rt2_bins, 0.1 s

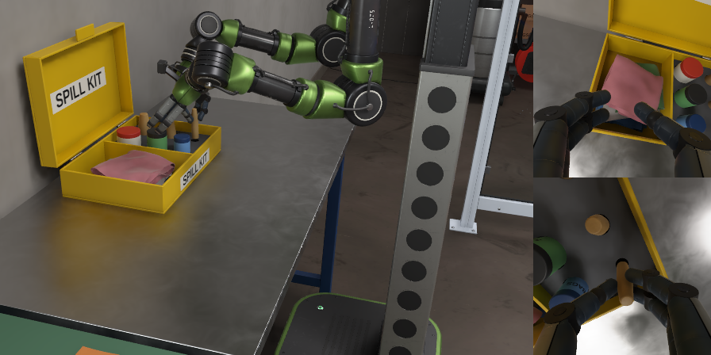R 513 52 117, -4 -6 -100, -37 -93 7, 8, tips 0 -12 146, 12 12 146, -12 13 147. L 485 326 201, 64 0 -77, 11 -99 10, 26, tips 0 22 145, 12 -21 147, -12 -21 146. Base. Camera -96 1570 713, 23 -87 -43, -96 -27 4

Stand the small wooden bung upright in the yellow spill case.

0 129 127 127 131 127 128 255 128 128 128 128 128 128 128 128 128 128 128 128 128 128 128 201 128 128 128 128 128 128 128 128 128 128 128 128
